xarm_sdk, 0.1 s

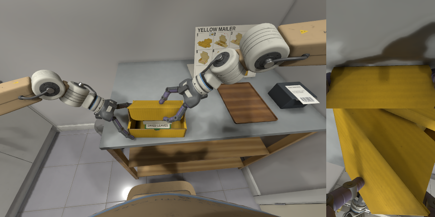R 379 -32 944, 7 66 -75, -96 -15 -22, 50, tips 0 -33 146, 0 34 147. L 408 97 836, -5 -71 -71, 100 -6 -1, 126, tips 0 80 142, 0 -77 143. Base. Head -5 52. Camera 102 -5 1302, 62 -5 -79, -8 -100 0
right.set_servo_cartesian([378.7, -31.7, 943.9, -163.4, 38.6, -70.5])
right.set_gripper_position(339)
right.move_thumb(0.0, -32.9, 146.1)
right.move_index(0.0, 33.9, 146.8)
left.set_servo_cartesian([408.3, 97.3, 836.3, -179.3, 45.1, 86.9])
left.set_gripper_position(850)
left.move_thumb(0.0, 80.3, 142.1)
left.move_index(0.0, -77.3, 143.3)
base.move(0.0, 0.0, 0.0)
head.move(-4.5, 51.6)

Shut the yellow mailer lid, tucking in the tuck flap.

right.set_servo_cartesian([372.2, -28.1, 931.6, -157.7, 35.5, -61.5])
right.set_gripper_position(241)
right.move_thumb(0.0, -32.0, 146.0)
right.move_index(0.0, 29.9, 145.8)
left.set_servo_cartesian([408.0, 97.1, 835.9, -179.2, 45.1, 86.8])
left.move_thumb(0.0, 50.9, 150.2)
left.move_index(0.0, -31.9, 150.2)
base.move(0.0, 0.1, 0.0)
